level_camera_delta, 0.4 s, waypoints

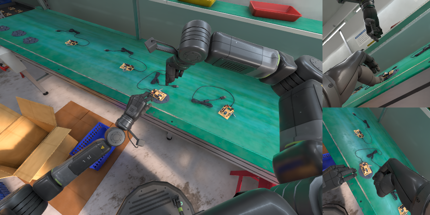R 43 353 379, -12 98 -13, -5 12 99, 0, tips 21 44 80, 17 48 125, 6 43 74, -10 40 66, -22 39 60. L -27 464 379, 47 44 76, -25 90 -37, 16, tips 16 -19 126, 20 -49 121, 4 -50 120, -9 -33 67, -19 -33 63. Camera 510, 4 81 59, 100 -5 0

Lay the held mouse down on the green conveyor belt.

R500500500500500500500t500500499i500500500m500500500r501499500l500500501 L482474470501500499501t500502500i500500501m500500500r500500500l501500500
